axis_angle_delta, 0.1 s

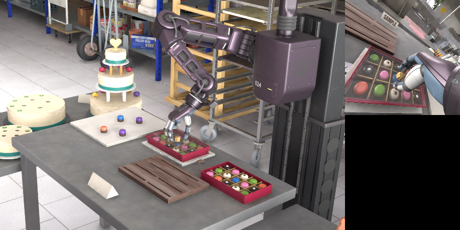R 415 -75 46, 6 5 -100, 98 -19 5, 36, tips 13 15 105, 20 63 105, 6 64 105, -9 34 56, -18 33 50. Base. Camera 1372 1408 828, -49 -79 -37, -85 52 3

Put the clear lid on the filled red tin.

position: 0.1 0.0 0.3; rotation: -0.21 -0.98 -0.01 0.1; gripper: 3.5; thumb: 0.0 0.0 0.0; index: 0.0 0.0 0.0; ring: 0.0 0.0 0.0; little: 0.0 0.0 0.0
